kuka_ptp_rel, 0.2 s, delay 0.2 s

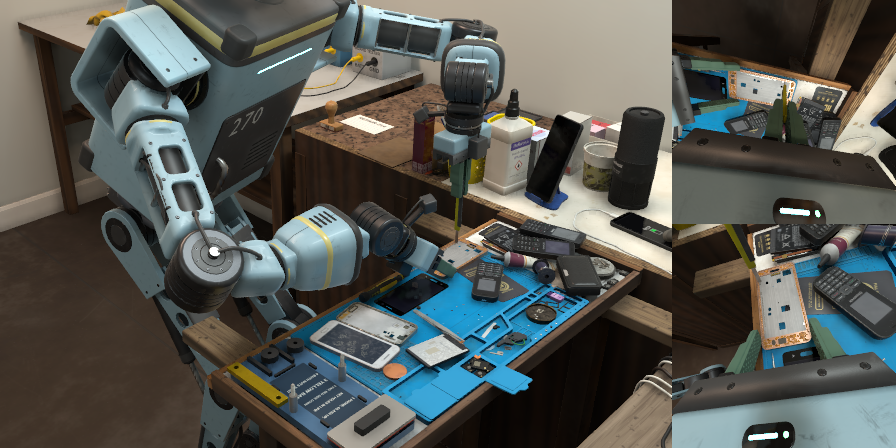R joints 77 33 -79 106 -120 38 -7, 460 27 781, 20 74 -64, 97 -26 0, 67. L joints 106 35 -82 111 81 -96 60, 459 131 888, 1 2 -100, 26 96 2, 6. Torso joints 398. Base. Camera 944 -1145 1535, -45 76 -47, 86 51 0

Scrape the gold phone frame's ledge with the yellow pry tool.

R: GRIP(56.7)
L: PTP_REL {A1 -0.21, A2 -4.83, A3 -0.15, A4 -1.35, A5 -0.55, A6 -0.64, A7 3.37}
L: GRIP(0.2)
